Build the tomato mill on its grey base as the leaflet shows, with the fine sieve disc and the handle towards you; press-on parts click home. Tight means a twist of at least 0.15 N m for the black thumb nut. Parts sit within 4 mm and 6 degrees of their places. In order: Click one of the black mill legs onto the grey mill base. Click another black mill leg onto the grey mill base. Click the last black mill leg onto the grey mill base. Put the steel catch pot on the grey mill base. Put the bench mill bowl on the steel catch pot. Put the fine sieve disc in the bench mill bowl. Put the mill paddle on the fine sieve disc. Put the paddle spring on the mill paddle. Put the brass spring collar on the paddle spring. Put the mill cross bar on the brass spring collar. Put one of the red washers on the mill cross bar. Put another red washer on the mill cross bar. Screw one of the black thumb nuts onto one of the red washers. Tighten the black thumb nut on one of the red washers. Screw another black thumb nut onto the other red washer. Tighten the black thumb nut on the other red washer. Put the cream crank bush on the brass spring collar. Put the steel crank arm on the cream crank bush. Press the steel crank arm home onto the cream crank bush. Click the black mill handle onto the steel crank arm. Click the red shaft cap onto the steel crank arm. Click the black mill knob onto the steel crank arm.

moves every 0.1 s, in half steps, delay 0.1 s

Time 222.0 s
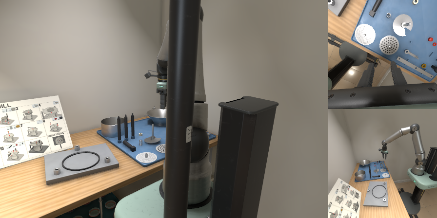C517 R496580516500600500521500598036e515483439

R404524538501480502500e476532555
R405524540503480501500
R406524542503482501500
R403524539500480500500
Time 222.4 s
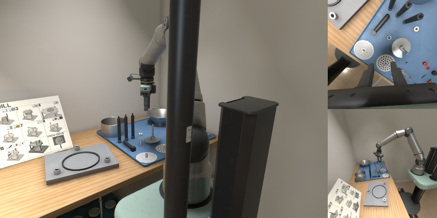C517 R474585525500600500506500600036e508492451

R407524539500480500500
R407524539501482502500
R408524536501482502500
R414522535500482500500
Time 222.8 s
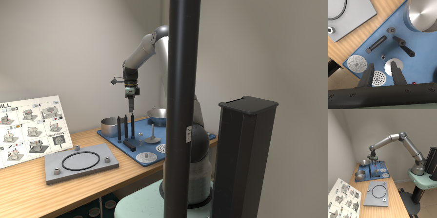C517 R453591534500600499491501600036e497504463

R433518529502486499500
R457512517503492501500
R480504509501496502500
hold
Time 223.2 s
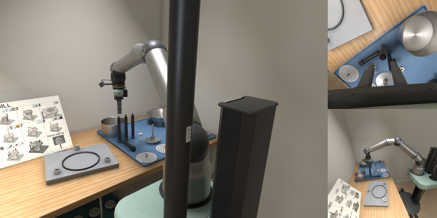C517 R440594539500600500482500598036e490512468

hold
hold
hold
hold
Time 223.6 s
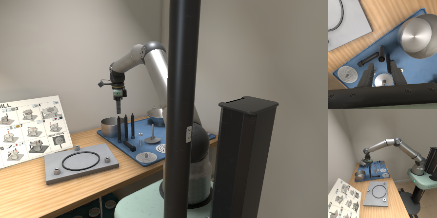C517 R440594539500600500482500598036e490512468

R499512498
R498530497
R498558497
R499578498
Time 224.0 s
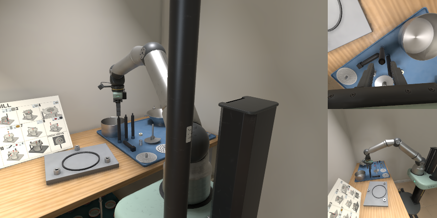C517 R439601538500600500482500598036e490514469

R500580500
R500568500
R502548499
R500530500
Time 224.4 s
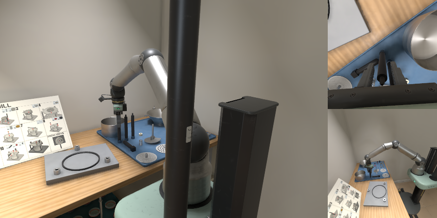C517 R440616538500600500482500598036e488520472

R500516500
hold
hold
R500498500500500500464
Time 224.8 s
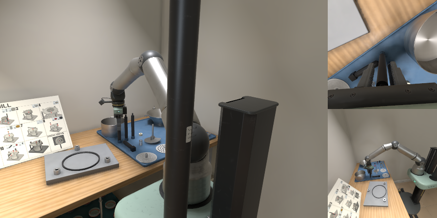C517 R440618538500600500482500598036e488521472

hold
hold
hold
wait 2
R500480500
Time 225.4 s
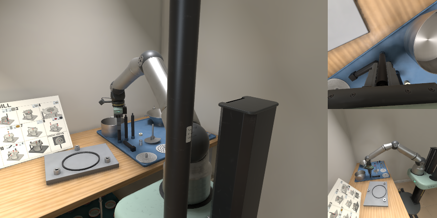C517 R440618538500600500482500598017e488521472

R498458497
R489448481
R478452462
R465466439
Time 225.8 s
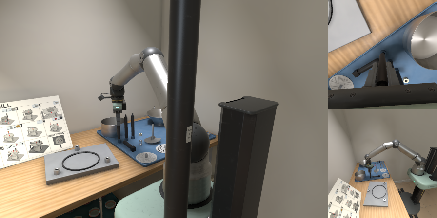C517 R438609536500600500482500598017e488514468

R457480421
R452490415
R451496413
R451498413
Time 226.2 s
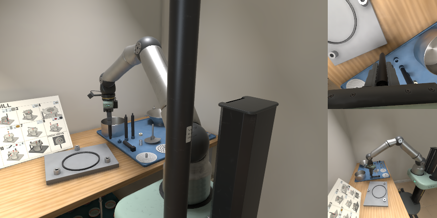C517 R428605518500600500482500598017e484506459

R451498413
R451498413
R452498412
R452498412
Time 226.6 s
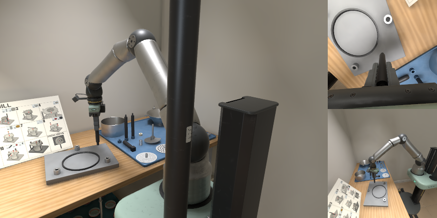C517 R417605498500600500482500598017e479501450

R451498413
R451498413
R451498413
R451498413
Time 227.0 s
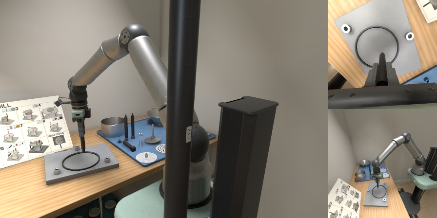C517 R406605479500600500482500598017e474498442

R451498413
R453498416
R457498423
R467498443
